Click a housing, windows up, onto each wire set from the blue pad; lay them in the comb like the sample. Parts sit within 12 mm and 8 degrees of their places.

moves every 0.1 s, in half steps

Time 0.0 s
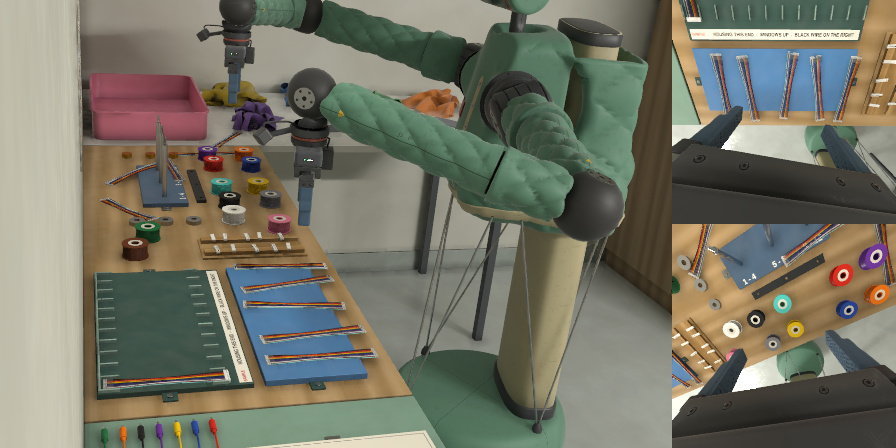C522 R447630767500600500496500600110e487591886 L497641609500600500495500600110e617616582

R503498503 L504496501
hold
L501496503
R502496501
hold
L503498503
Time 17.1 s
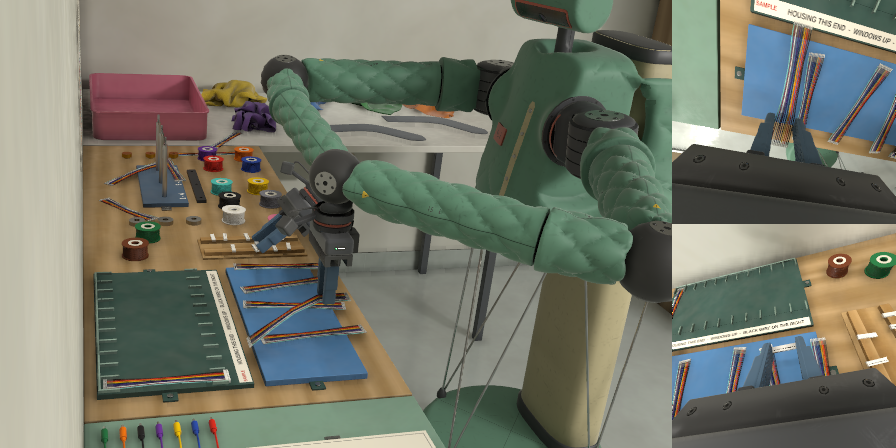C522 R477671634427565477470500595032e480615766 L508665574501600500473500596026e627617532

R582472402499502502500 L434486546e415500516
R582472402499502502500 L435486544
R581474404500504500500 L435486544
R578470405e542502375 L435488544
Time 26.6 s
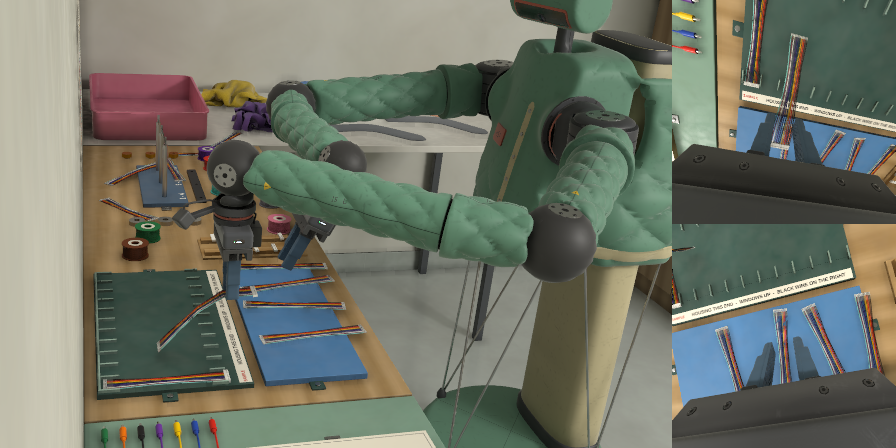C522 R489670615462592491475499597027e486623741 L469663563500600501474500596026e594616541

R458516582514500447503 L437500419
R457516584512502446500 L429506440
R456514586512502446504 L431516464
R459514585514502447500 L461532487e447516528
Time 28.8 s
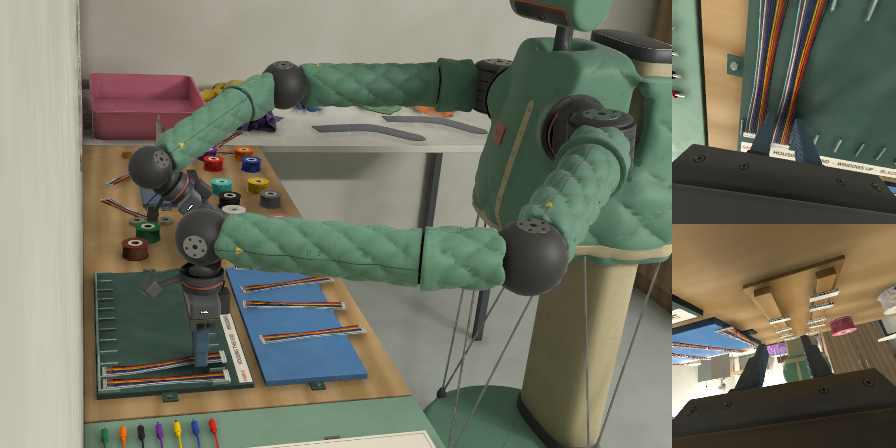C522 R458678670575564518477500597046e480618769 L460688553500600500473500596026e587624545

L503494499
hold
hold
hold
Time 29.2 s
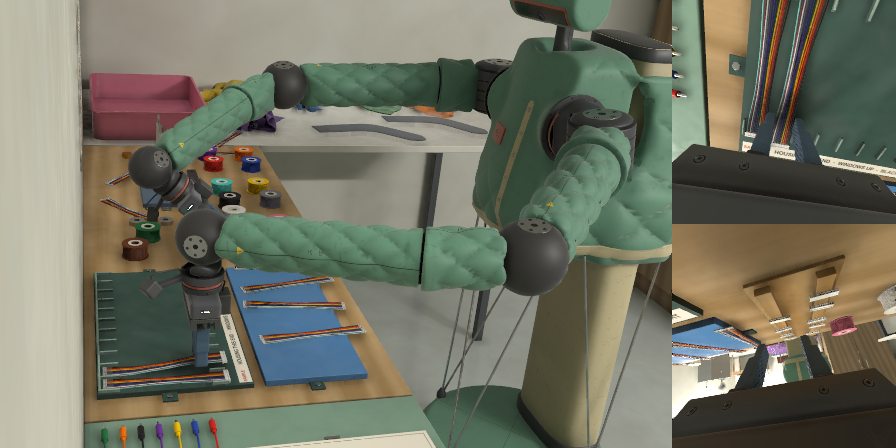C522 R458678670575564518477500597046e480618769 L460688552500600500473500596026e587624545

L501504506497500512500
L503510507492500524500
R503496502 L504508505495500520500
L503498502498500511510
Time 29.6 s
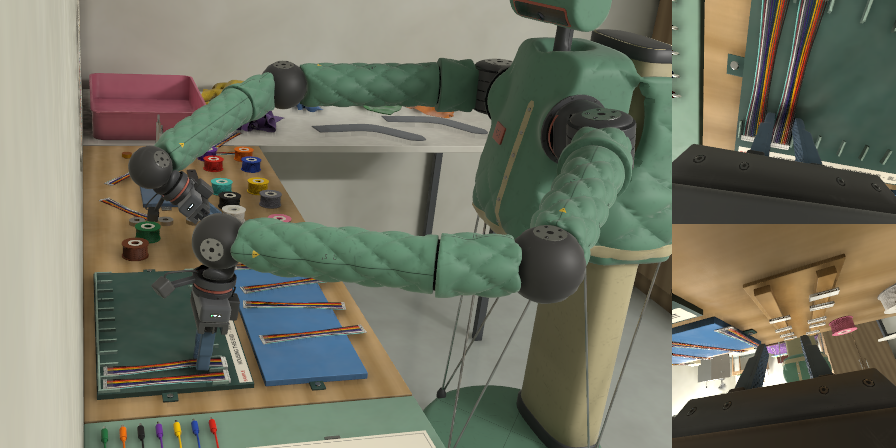C522 R458678670575564518477500597046e480618769 L460689553489599497473500596026e593626542

L500496504499500502506
hold
hold
hold
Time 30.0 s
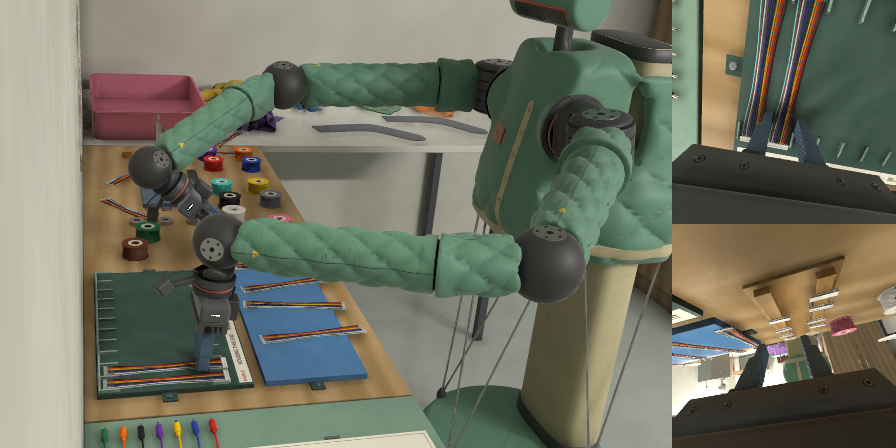C522 R458679670575564518477500597046e480618769 L460690553489599496473501596032e593626542

hold
hold
L502496501
hold
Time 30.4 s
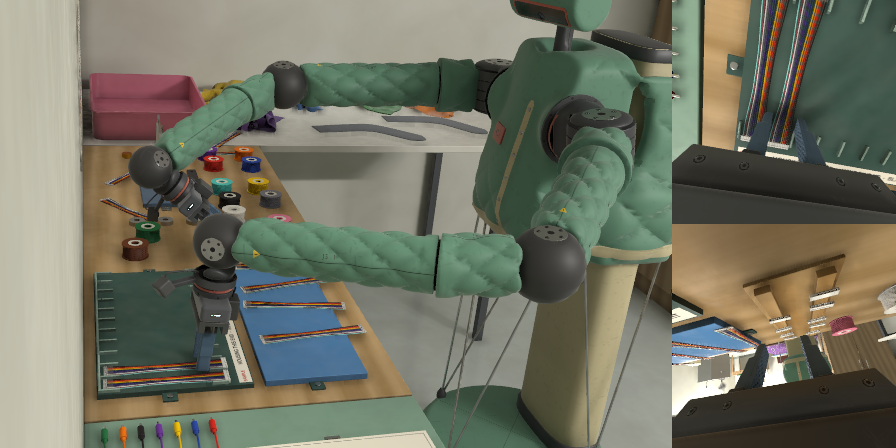C522 R458678670575564518477500597046e480618769 L460690553489599496473500596032e593626542

hold
hold
L504464505
L513436510500500500503
L543436529501498498500
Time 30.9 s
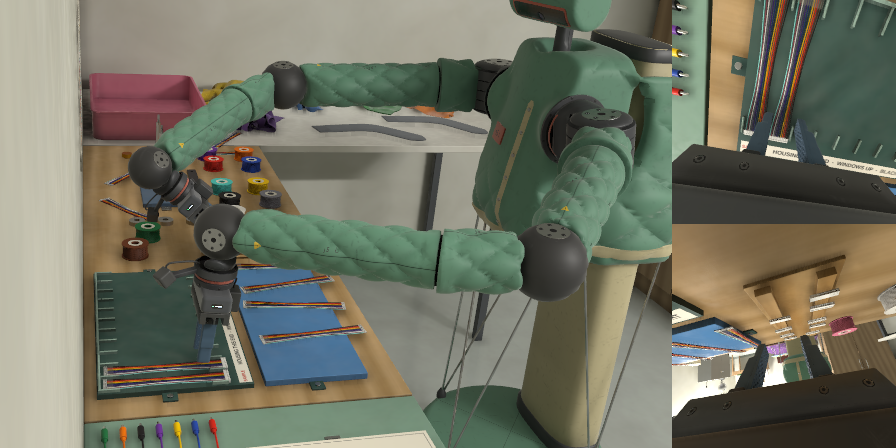C522 R458678670575564518477500597046e480618769 L461684554489599496473500596032e594624542

L578462548502496497500
L601484560501496494500e553496479
L605494565503496492500
L608500569503496492500
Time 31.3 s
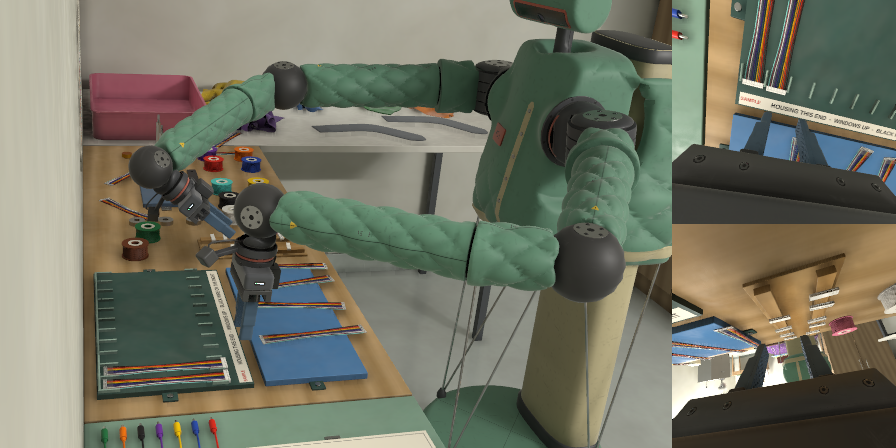C522 R458678670575564518477500597046e480619769 L479679564492600497471500596035e607622537

L608498569503496492504
L607500566504496493500
L609500567504496493500e555498487
L606500568503496492500e546496491
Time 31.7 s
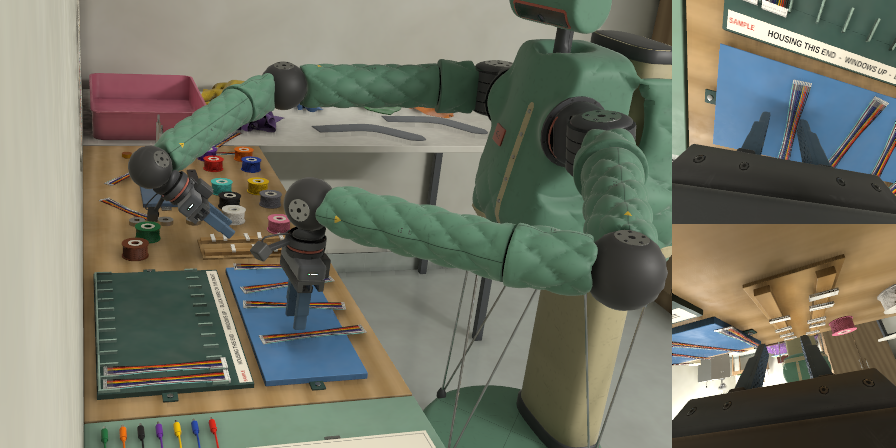C522 R458678670575564518477500597046e480619769 L500680578496600499468500595039e621622533

L603498566501496494503e545500492
L589500557501496494500e536504494
L566500541503496495500e523504498
L538500526e504502500
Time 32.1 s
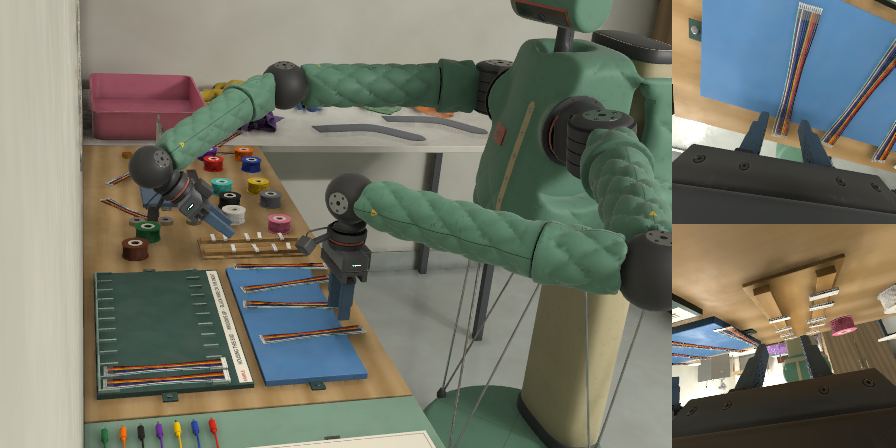C522 R458678670575564518477500597046e480618769 L518680589499600499465500594042e631621532

hold
hold
hold
R507516504 L501514503
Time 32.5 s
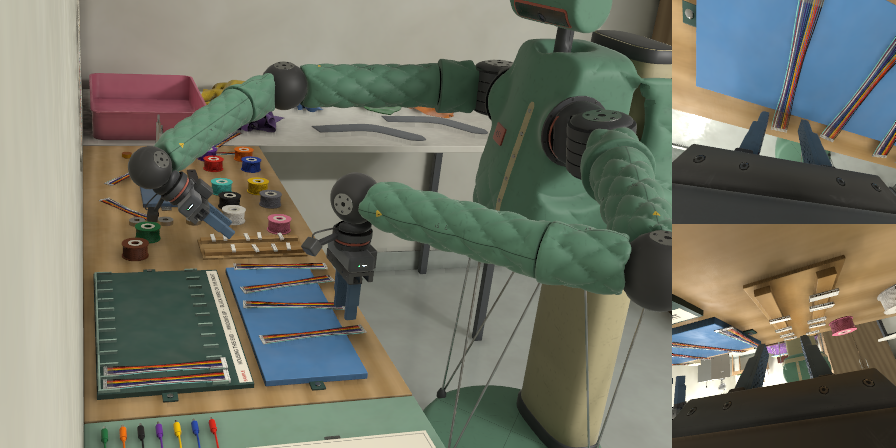C522 R458678670575564518477500597046e480619769 L519680590500600500465500594042e631621532

R513534506499500502500 L502532501
R515542507 L502540501
R511532505 L501530503
R510526504 L501522503
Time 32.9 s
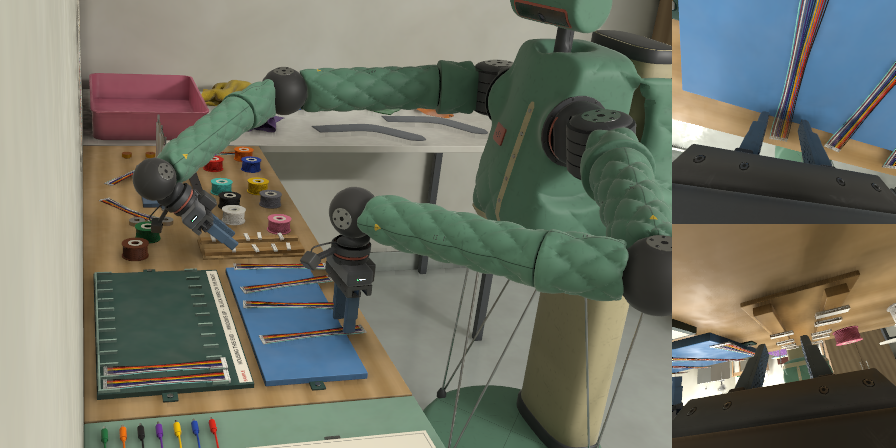C522 R460686671574564518477500597046e480623770 L519687590500600500465500594042e631623532

R507520504 L502518501
R505510503 L502510501
hold
hold
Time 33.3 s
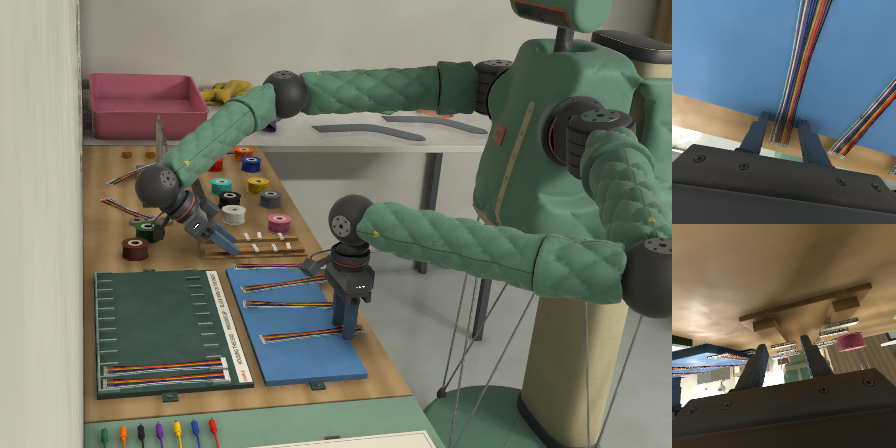C522 R461689671574564518477500597046e480624770 L519690590500600500465500594042e631624532

R501496503500498500460 L501496503500500500460
R501496503500498500460 L501496503500500500460
R501496503500500500460 L501496503500500500466
R501498503500500500462
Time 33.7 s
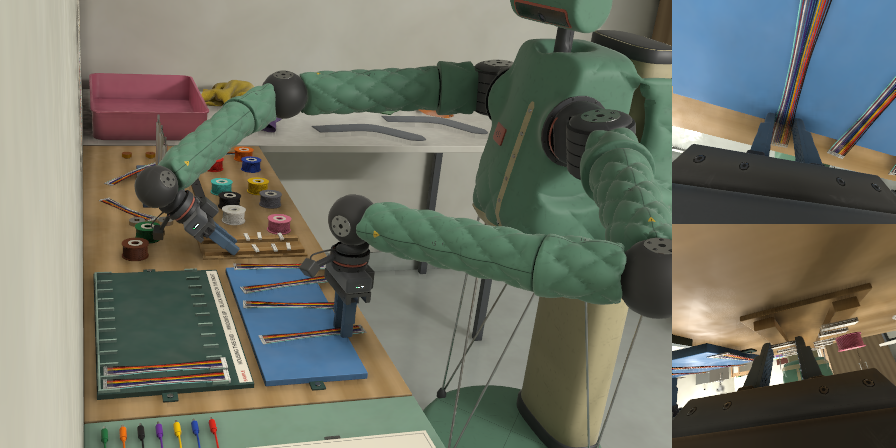C522 R461689671574564518476500597032e480624770 L519690590500600500465500594026e631624532

hold
hold
hold
hold
R506464501e502484489 L496472500
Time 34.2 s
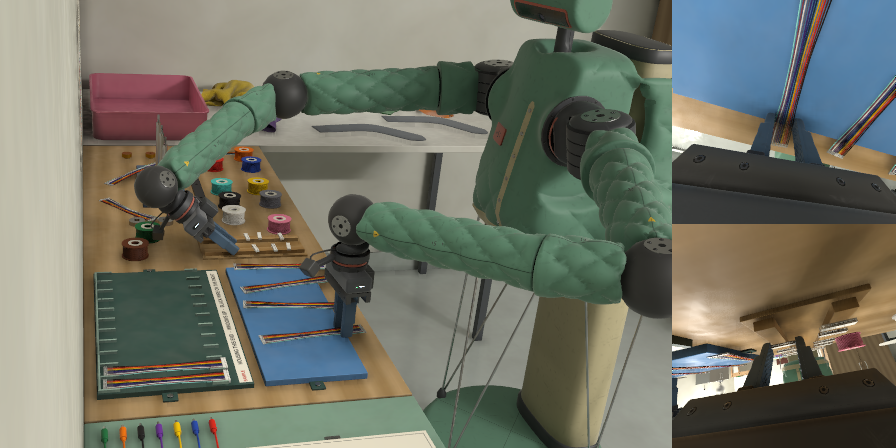C522 R461689671574564519476500597032e480624770 L519690590500600500465500594026e631624532

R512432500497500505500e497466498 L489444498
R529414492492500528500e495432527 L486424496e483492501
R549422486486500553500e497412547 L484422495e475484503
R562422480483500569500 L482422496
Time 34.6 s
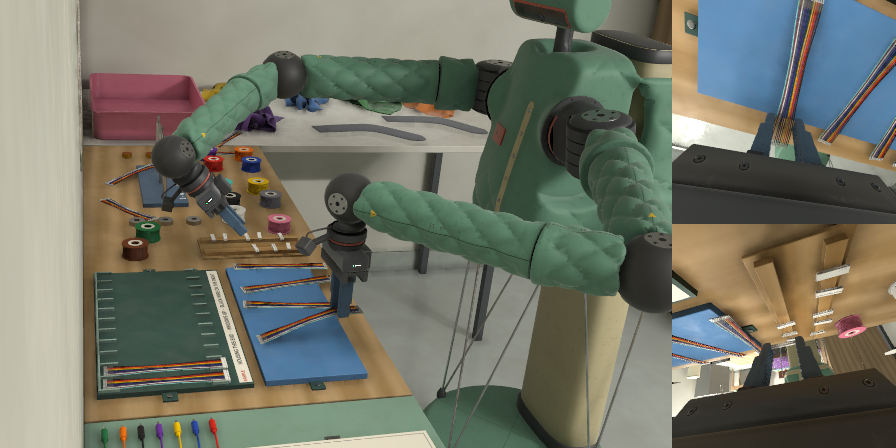C522 R466675669561578515476500597032e479610778 L516678589500600500465500594026e630621532

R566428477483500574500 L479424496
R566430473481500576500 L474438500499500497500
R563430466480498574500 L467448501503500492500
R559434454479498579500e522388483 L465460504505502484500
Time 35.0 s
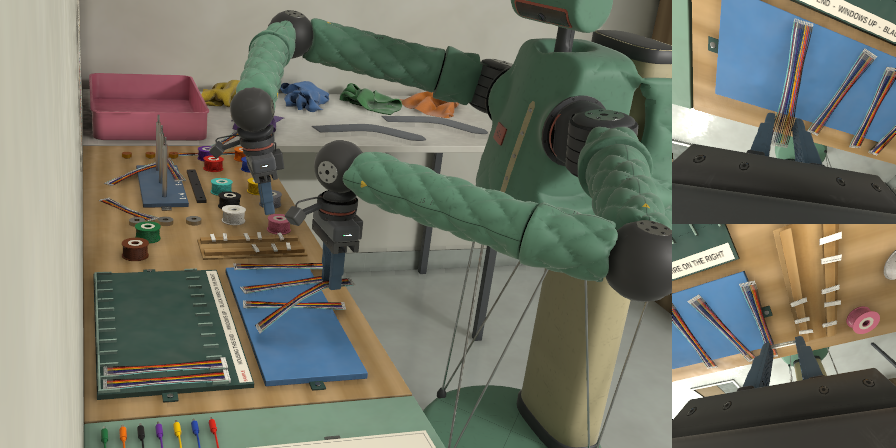C522 R479661663513599504476499597032e481587786 L511665588503600501465500594026e623617533

R553442441479498579500 L465470507508504479500
R548452419478498581500 L464476508508504476500
R538464404479498579500 L461480509509504475500
R531472392479498579500 L459484510509504475500e416498526
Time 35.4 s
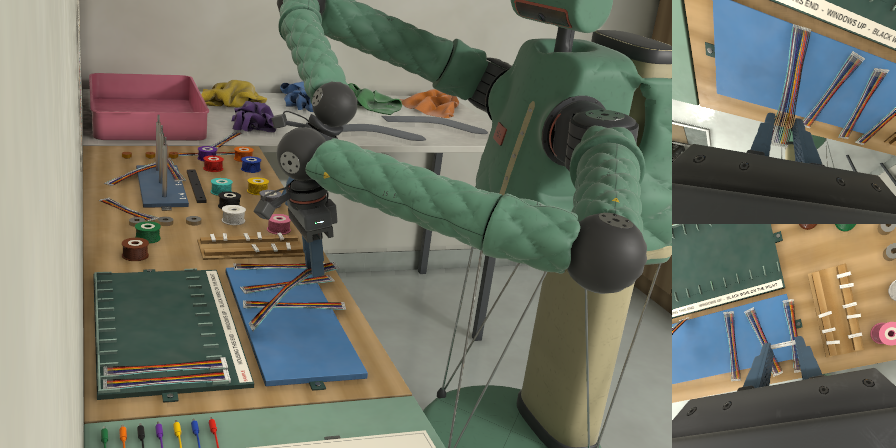C522 R488652650464593491475500597032e488566772 L504660589516598506467500594026e609617536

R528472386478498581500 L458484511509504475500
R532472383478498581500 L458482511506504475500e414482532
R533470386479500579500 L459482512506506475500e419472532
R536470388479500579500e569506317 L460480511508504476500e420466535
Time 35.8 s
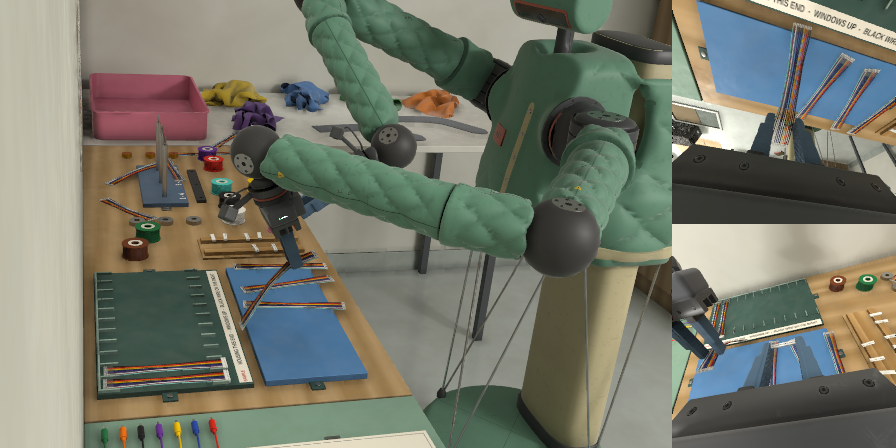C522 R495647624418553478474499597032e499557739 L494657590536592511470500596026e593613542

R537470391478500578500e571530325 L461482509506504478500e422470539
R531474397479500576500e576542335 L460484508505504477500e423468541
R523478406480500575500e584542345 L459482510505504477500e420462545
R503492434486500553500e559544393 L474486508504502486500e444474534
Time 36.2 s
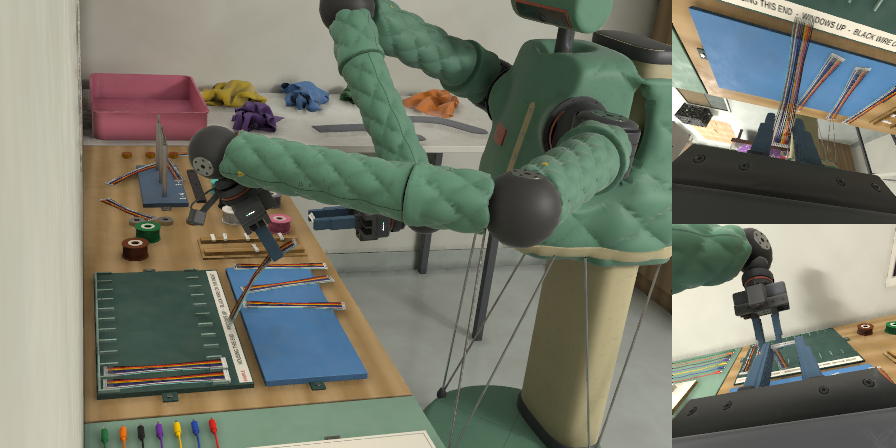C522 R501642602404500473473500596032e516561706 L486655592552584515473500596026e579605549

R484508457e515554448 L490490505
R466518479e485556486 L501496503500500500500
R464522490500500500500e483548494
R474516496
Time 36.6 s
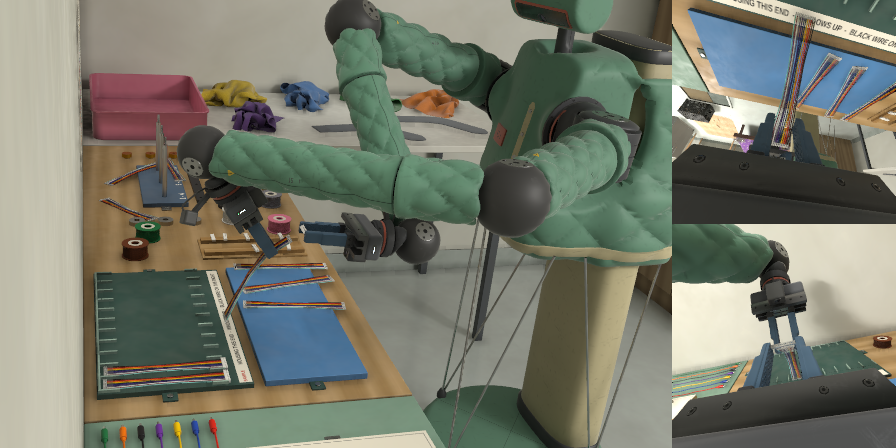C522 R496646595404489474473500596032e517568700 L484654592554583515473500596026e577603550

R489508498
L503496502
hold
hold
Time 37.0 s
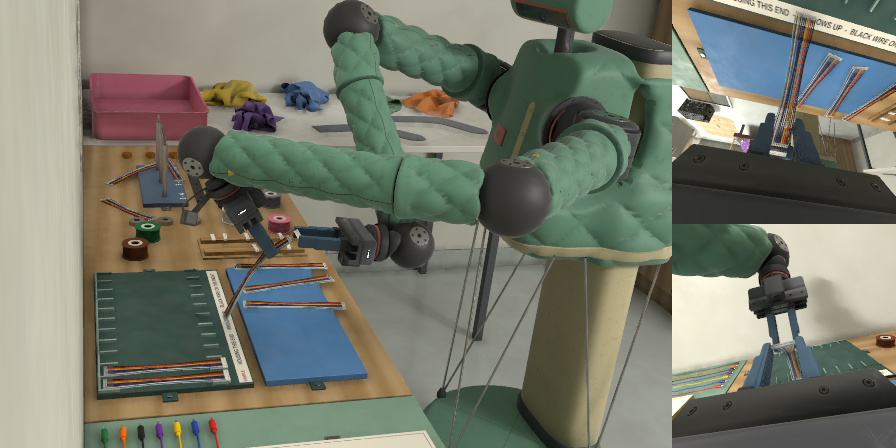C522 R495647595404489473473500596032e516569700 L485654592554583515473500596026e577603550

hold
hold
R500496504 L500498504
hold
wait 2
